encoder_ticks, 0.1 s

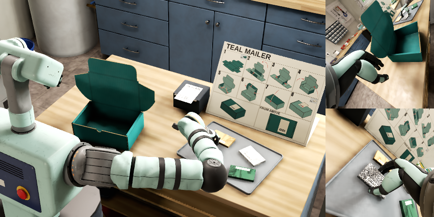R joints 51 73 -54 106 65 -78 96, 534 -346 19, 0 0 -100, 94 -34 0, 51, tips 13 8 104, 18 72 105, 3 72 105. L joints 76 101 -69 122 123 -48 11, 434 272 172, -5 -14 -99, -79 62 -4, 24, tips 13 -21 105, 18 -58 106, 3 -57 105. Torso joints 257. Base. Camera -608 -815 1178, 68 39 -62, 48 -88 -2
2623,2879,1429,3255,2782,1156,3141,51,13,8,104,18,72,105,3,72,105,2908,3195,1264,3433,3451,1500,2175,24,13,-21,105,18,-58,106,3,-57,105,257,0,0,2048

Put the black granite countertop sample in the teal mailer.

2626,2883,1430,3259,2788,1152,3142,35,14,30,101,18,58,104,3,64,104,2908,3195,1264,3433,3451,1500,2175,24,13,-21,104,18,-58,106,3,-58,106,257,0,0,2048
